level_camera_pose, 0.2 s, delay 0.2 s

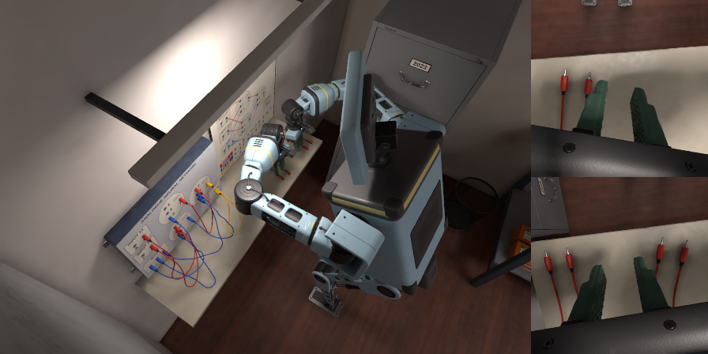R 162 1201 938, 21 97 -11, -45 0 -89, 31. L 71 1206 805, 17 96 -21, -76 -1 -65, 26. Base. Camera 1346, 1 84 54, 100 -1 0
R541800485521597489455500411031 L518801451517596479424499435026 B500500500

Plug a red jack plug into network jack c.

R544813491535590474442499418032 L521820462543587475450500413026
